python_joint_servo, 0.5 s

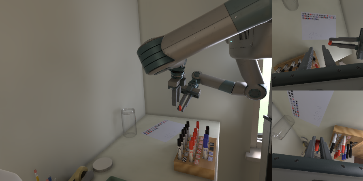R joints -26 -1 37 129 59 -91 92, 324 -295 172, 52 51 -69, -82 52 -24, 16. L joints 69 0 -102 112 56 -69 86, 365 -199 251, 2 -35 -94, -50 -82 29, 34. Torso joints 920. Base. Camera 476 742 530, 12 -97 -21, -99 -11 -8
right.servo_j([-0.450, -0.026, 0.651, 2.243, 1.034, -1.581, 1.614])
right.gripper.move(0.016)
left.servo_j([1.199, 0.007, -1.779, 1.949, 0.971, -1.213, 1.508])
left.gripper.move(0.034)
torso.move(0.920)
base.move(0.000, 0.000, 0.000)

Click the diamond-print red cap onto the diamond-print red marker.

right.servo_j([-0.390, -0.067, 0.655, 2.173, 1.186, -1.523, 1.571])
right.gripper.move(0.010)
left.servo_j([1.158, -0.052, -1.803, 1.801, 0.957, -1.065, 1.296])
